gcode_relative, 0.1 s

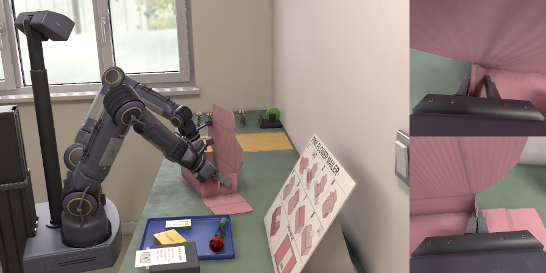R 543 -142 47, 77 2 -64, 2 -100 0, 2. L 543 121 34, 40 1 -91, 3 -100 0, 33. Base. Camera 92 -1599 602, 24 94 -25, 96 -27 -5

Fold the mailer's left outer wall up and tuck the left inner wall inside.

T1 G91 G1 X0.0 Y0.0 Z0.0 A0.0 B0.0 C0.0 S0.0
T2 G91 G1 X-0.3 Y1.6 Z0.8 A0.0 B0.0 C0.0 S24.9
